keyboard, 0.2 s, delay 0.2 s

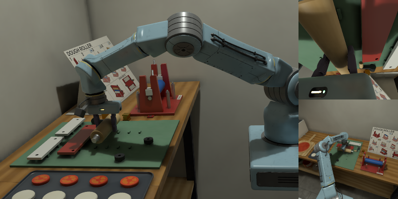R -206 419 1140, 0 100 0, -98 0 21, 43. Base. Camera 469, -3 29 96, 99 11 0

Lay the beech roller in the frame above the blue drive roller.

> d18 r35 w34 x8
